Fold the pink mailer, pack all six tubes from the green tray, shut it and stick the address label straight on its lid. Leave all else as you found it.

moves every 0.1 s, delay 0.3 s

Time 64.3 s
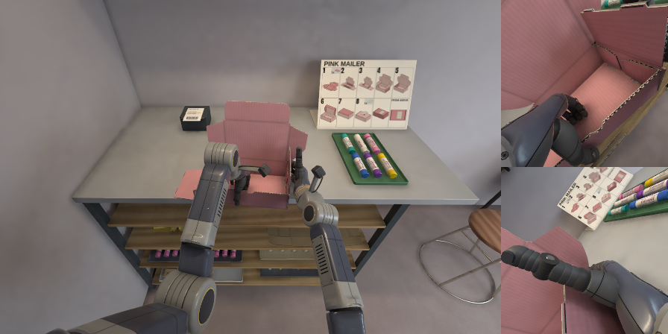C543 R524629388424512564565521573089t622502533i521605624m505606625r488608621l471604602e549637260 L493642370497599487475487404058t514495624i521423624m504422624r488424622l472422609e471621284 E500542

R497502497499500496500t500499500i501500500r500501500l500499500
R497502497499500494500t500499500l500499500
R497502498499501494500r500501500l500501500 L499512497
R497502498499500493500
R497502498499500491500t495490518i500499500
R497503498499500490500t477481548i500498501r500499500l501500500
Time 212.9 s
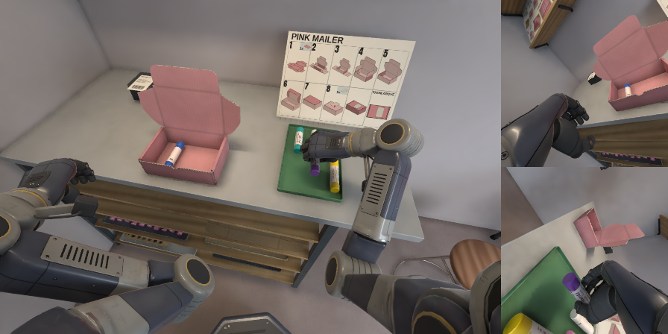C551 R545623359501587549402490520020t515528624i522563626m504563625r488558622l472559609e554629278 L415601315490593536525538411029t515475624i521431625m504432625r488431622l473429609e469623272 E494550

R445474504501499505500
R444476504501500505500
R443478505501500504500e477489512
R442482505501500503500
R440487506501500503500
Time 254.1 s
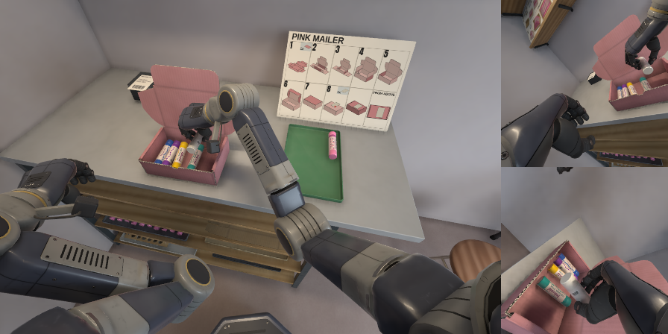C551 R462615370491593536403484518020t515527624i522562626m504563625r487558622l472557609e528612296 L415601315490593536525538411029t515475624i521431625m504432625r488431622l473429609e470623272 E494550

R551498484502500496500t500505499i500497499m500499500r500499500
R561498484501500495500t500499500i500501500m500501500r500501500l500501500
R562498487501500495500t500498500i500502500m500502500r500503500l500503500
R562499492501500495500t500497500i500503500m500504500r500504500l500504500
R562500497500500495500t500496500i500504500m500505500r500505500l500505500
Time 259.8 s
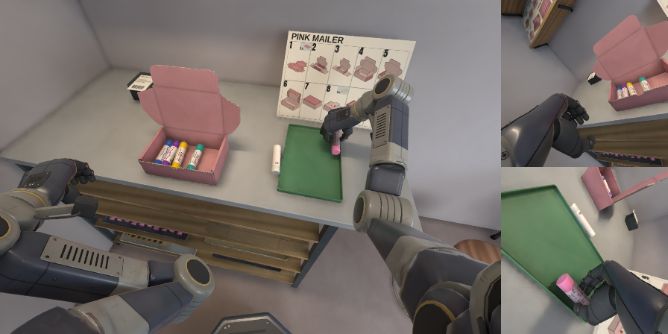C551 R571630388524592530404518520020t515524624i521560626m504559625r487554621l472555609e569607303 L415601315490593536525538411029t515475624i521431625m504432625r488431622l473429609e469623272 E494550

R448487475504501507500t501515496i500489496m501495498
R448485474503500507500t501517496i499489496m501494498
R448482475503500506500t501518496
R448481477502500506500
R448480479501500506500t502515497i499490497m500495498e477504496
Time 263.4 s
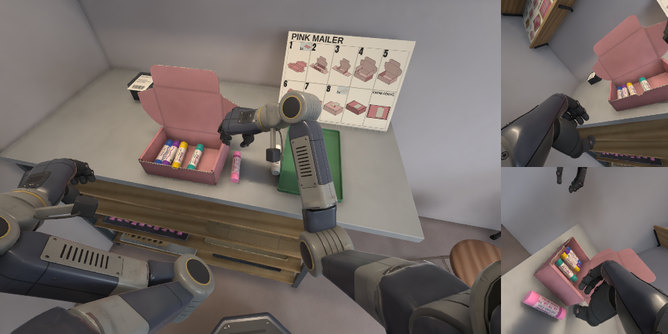C551 R492613363481592535404475513028t514520625i521563626m504563625r487557621l472559609e541621290 L415601315490593536525538411029t515475624i521431625m504432625r488431622l473429609e469623273 E494550

R559493511497500498500
R558492514497501495500
R556492515496502493500
R555492515494504491500
R556492513494505487500
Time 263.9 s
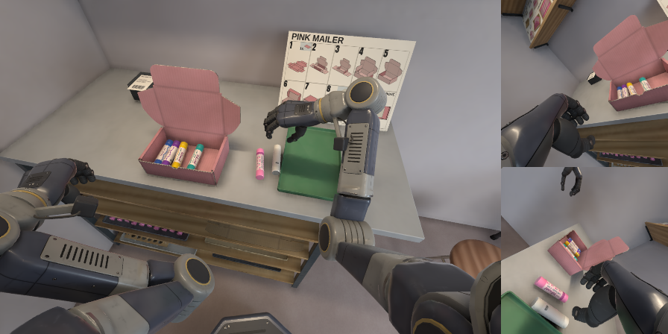C551 R525609367480593531404475512043t515518625i521575626m504575625r487575621l472577610e551619295 L415601315490593536525538411029t515475624i521431625m504432625r488431622l473429609e469623273 E494550

R543493509495505488500
R519496503
R503499499
hold
hold
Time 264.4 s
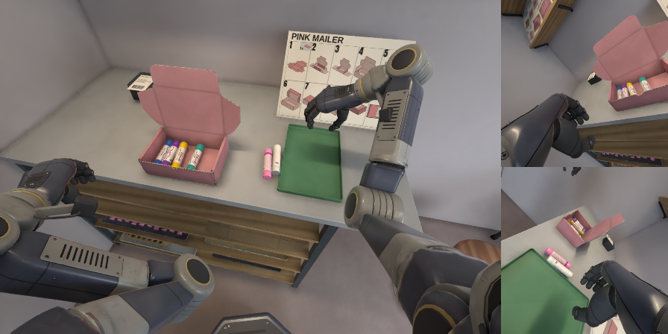C551 R553606374499597523402494521042t515518625i521576626m504575625r487576621l472578610e564606305 L415601315490593536525538411029t515475624i521431625m504432625r488431622l473429609e469623272 E494550

R499499499
hold
R498499499
hold
R498499498
hold
R500499499
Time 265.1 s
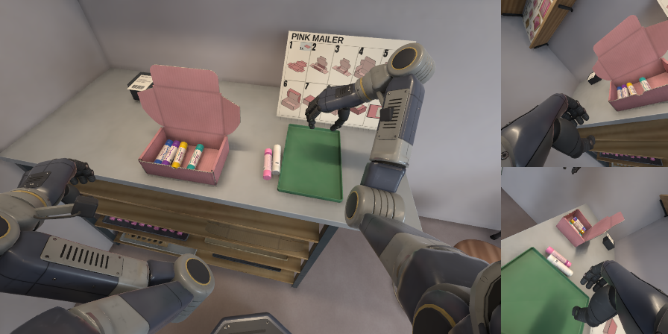C551 R553606374499597523402494521042t515518625i521576626m504575625r487576621l472578610e565606305 L415601315490593536525538411029t515475624i521431625m504432625r488431622l473429609e469623272 E494550

R497500499
R479505496502498499500
R459511492504496498500
R450513491504495497500
R450514490504495497500
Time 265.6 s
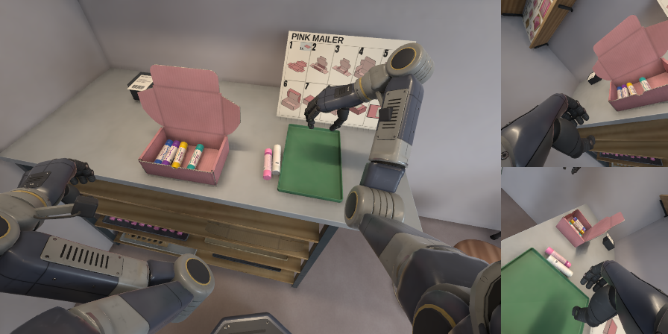C551 R552606374499597523402494521042t515518625i521576626m504575625r487576621l472578610e564606305 L415601315490593536525538411029t515475624i521431625m504432625r488431622l473429609e469623272 E494550

R451514491504495498500
R453514491504496498500
R457516492504496498500
R463520493503496499500
R478523495
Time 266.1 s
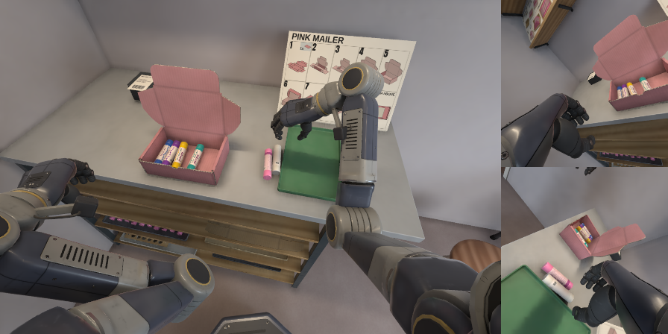C551 R527614370502595530401498512042t515518625i521576626m504575625r487576621l472578610e554615299 L415601315490593536525538411029t515475624i521431625m504432625r488431622l473429609e469623272 E494550

R493524497
R500515499
hold
hold
hold
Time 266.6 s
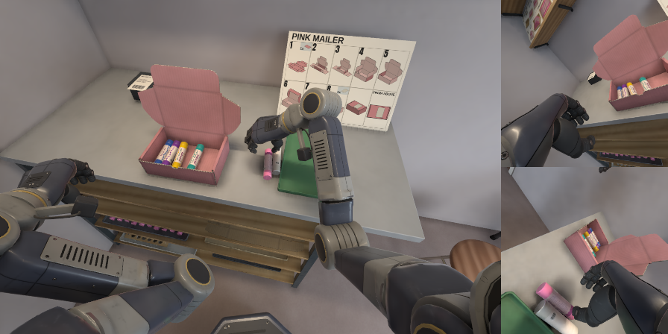C551 R511625367502594534400500507042t515518625i521576626m504575625r487576621l472578610e550621292 L415601315490593536525538411029t515475624i521431625m504432625r488431622l473429609e469623273 E494550

hold
hold
R501500499
hold
R501499499
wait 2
R500509499
R499518499
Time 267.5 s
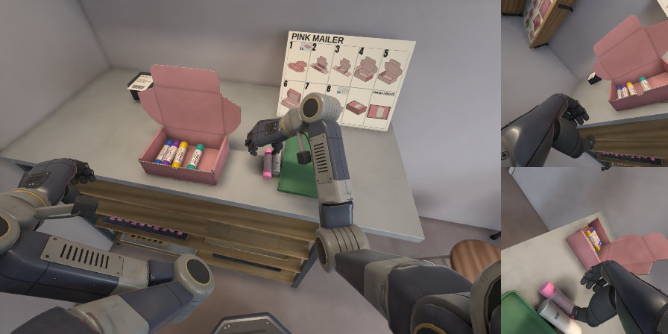C551 R512626367502594534400499507042t515518625i521576626m504575625r487576621l472578610e550621291 L415601315490593536525538411029t515475624i521431625m504432625r488431622l473429609e469623272 E494550

R499519499
R499514499
R499510499
R497508499
R496507499
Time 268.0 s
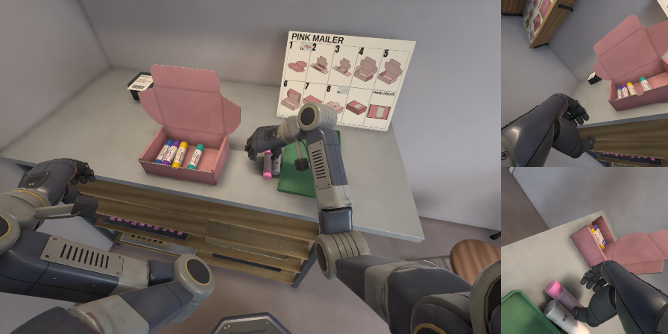C551 R511633367502594534400499507042t515518625i521576626m504575625r487576621l472578610e550623289 L415601315490593536525538411029t515475624i521431625m504432625r488431622l473429609e469623272 E494550

R495506499
R495506499
R496506499
hold
hold
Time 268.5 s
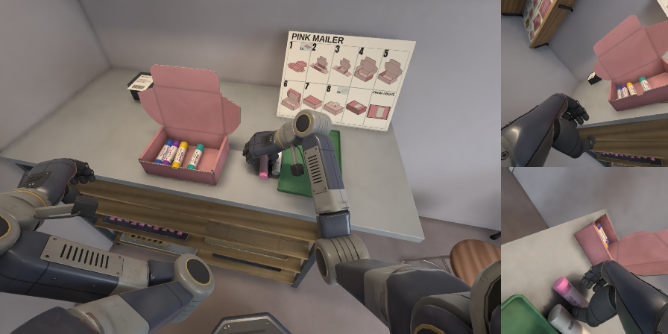C551 R509638367502594534400499507042t515518625i521576626m504575625r487576621l472578610e549625287 L415601315490593536525538411029t515475624i521431625m504432625r488431622l473429609e469623272 E494550

hold
hold
hold
hold
Rt500509500i500494500m500495500r500495500l500497500
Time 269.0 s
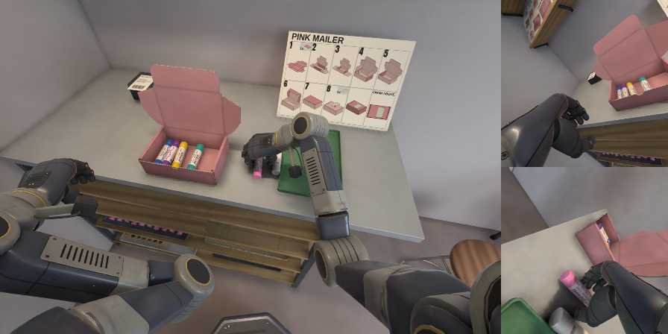C551 R509639367502594534400499507042t515518625i521576626m504575625r487576621l472578610e549625286 L415601315490593536525538411029t515475624i521431625m504432625r488431622l473429609e469623272 E494550

hold
Ri500494500m500495500r500495500
Rt500507500i500493500m500495500r500495500l500497500
Rt500506500i500493500m499495500r500495500l500496500
Rt500506500i500493500m499495500r500495500
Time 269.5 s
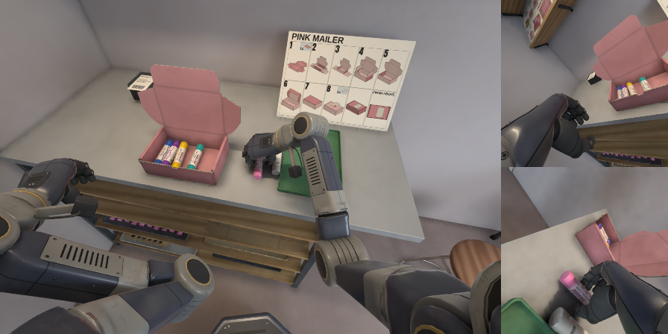C551 R509639367502594534400499507030t515525625i521570626m504571625r487571621l472575610e549625286 L415601315490593536525538411029t515475624i521431625m504432625r488431622l473429609e469623272 E494550

Rt500501499i499499499m500494500r500495500l500496500
Rt501508497i499495498m500499499r500493500l500490500
Rt501515495i499492497m500498498
Rt502522493i500489497m500498498
Rt501520494m500496498
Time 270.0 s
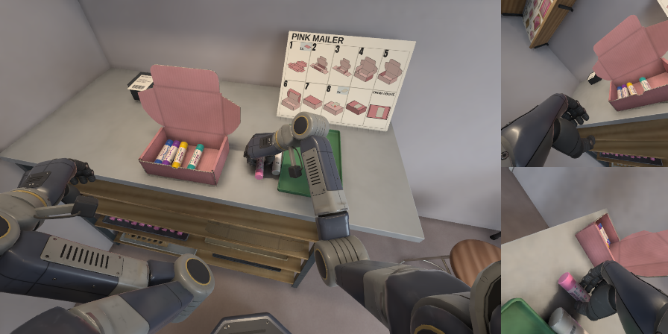C551 R509639367502594534400499507023t515527625i521566626m504565626r487564621l472570610e549625286 L415601315490593536525538411029t515475624i521431625m504432625r488431622l473429609e469623273 E494550

Rr501497499
Ri499488497
R500498499
R500493499
R500485500
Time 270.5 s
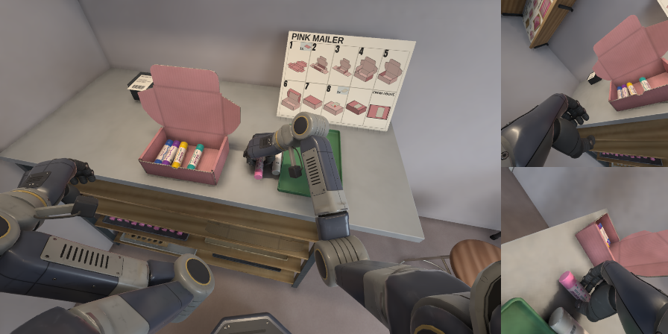C551 R509639367502594534400499507021t515530624i521566626m504566625r487560622l472562610e549625286 L415601315490593536525538411029t515475624i521431625m504432625r488431622l473429609e469623273 E494550

R500474500
R498465496
R488464488500501501500e490492509
R475466481500502502500
R466467482501503503500
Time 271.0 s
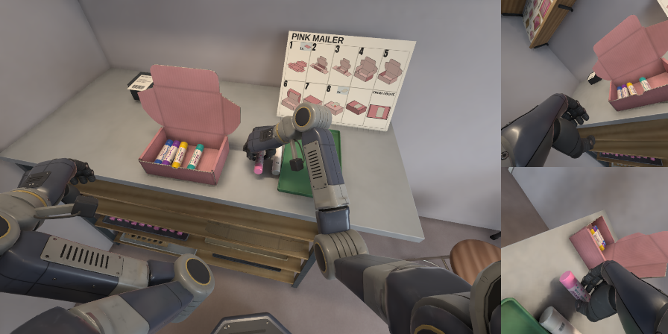C551 R509630367502594534400499507021t515530624i521566626m503566625r488560622l472562610e549623289 L415601315490593536525538411029t515475624i521431625m504432625r488431622l473429609e469623272 E494550

R460467488501503503500
R456470498500503504500
R454476507500503505500
R452487513501503505500
R452500517501503505500
